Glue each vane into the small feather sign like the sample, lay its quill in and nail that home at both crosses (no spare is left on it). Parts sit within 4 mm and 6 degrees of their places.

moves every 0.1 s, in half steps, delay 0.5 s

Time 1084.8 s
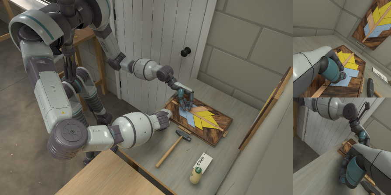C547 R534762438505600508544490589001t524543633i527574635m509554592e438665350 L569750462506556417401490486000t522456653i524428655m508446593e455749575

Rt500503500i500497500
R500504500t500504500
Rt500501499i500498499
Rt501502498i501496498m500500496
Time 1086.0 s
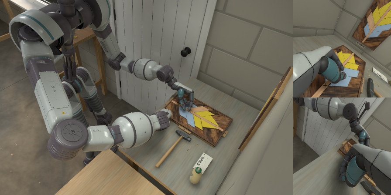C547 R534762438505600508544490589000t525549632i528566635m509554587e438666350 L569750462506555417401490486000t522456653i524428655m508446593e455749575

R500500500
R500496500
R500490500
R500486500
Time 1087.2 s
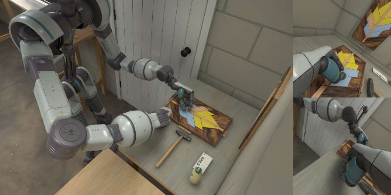C547 R534757438505600508544490589000t524549633i528565635m509555581e437663349 L569750462506555417401490486000t522456653i524428655m508446593e455749575

R500486506501492504500e511494503
R499476517502484506500e521494508
R498478536502478508500e532502518
R495492554503474510500e543510527
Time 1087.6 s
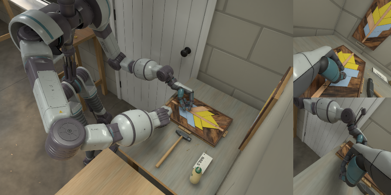C547 R534756438505600508544490589000t524549633i528565635m509555581e437662349 L569750462506556417401490486000t522456653i524428655m508446593e455749575

R494498562503474512500
R494498562503474512500
R494498558503476510500
R495500547502478508500
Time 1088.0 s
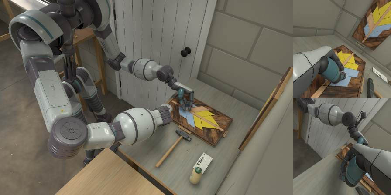C547 R533752442501600510535491593000t524549633i528565635m509555581e440662351 L569750462506556417401490486000t522456653i524428655m508446593e455749575

R495506533502486506500
R497512518501494504500
R498512507e509500508
Re505496503
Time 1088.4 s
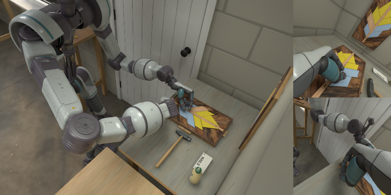C547 R531752455492599511517491598000t524549633i528565635m509555581e451665358 L569750462506556417401490486000t522456653i524428655m508446593e455749575

hold
hold
hold
hold
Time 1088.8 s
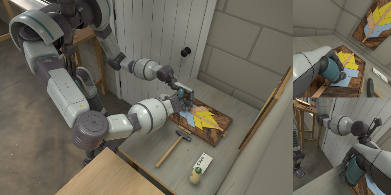C547 R530754460488599511511490599000t524549633i528565635m509555581e455667362 L569750462506556417401489486000t522456653i524428655m508446593e455749575

R500506500
R501512502
R501514502
R502512499
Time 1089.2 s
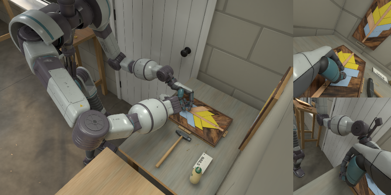C547 R530754460488599511511490599000t524549633i528565635m509555581e455667362 L569750462506555417401490486000t522456653i524428655m508446593e455749575

R502510499
R500506500
R498504501
hold
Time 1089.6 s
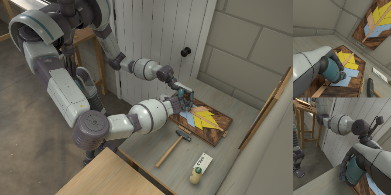C547 R530756460488599511511490599000t524549633i528565635m509555581e455668362 L569750462506556417401490486000t522456653i524428655m508446593e455749575

hold
R498504501
R496504501
hold
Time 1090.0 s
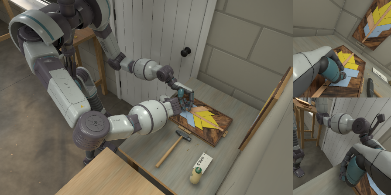C547 R531757460488599511511490599000t524549633i528565635m509555581e455669363 L569750462506556417401490486000t522456653i524428655m508446593e455749575

R496502501
hold
hold
Ri500497499
